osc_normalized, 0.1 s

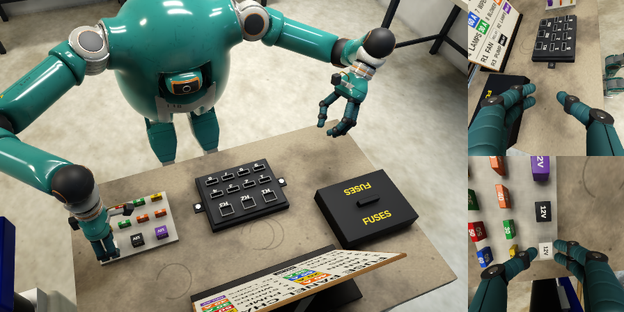R 544 -304 50, 8 0 -100, 100 -1 8, 25, tips 0 -22 145, 12 20 146, -12 20 146. L 465 303 152, 28 -56 -78, -96 -10 -27, 32, tips 0 25 145, 12 -24 147, -12 -24 147. Base. Camera 948 -156 814, -57 23 -79, 35 94 1

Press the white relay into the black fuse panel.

[0.000, 0.000, 0.000, 0.000, 0.000, 0.000, 0.73, 0.000, 0.010, 0.000, 0.000, -0.012, -0.002, 0.000, -0.012, -0.002, 0.000, 0.000, 0.000, 0.000, 0.000, 0.000, 0.49, 0.000, 0.000, 0.000, 0.000, 0.000, 0.000, 0.000, 0.000, 0.000, 0.000, 0.000, 0.000]
